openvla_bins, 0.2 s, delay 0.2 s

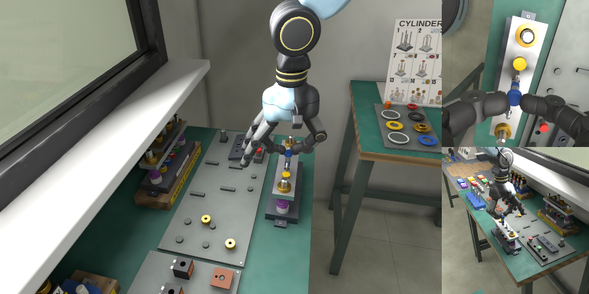R 155 11 677, 10 80 59, -99 2 14, 11, tips 0 -19 159, 30 99 175, 0 15 160, -30 99 175. Camera 561, -7 -80 -60

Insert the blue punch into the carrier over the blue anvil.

128 131 130 128 128 128 0 128 128 128 128 128 128 128 128 128 128 128 128
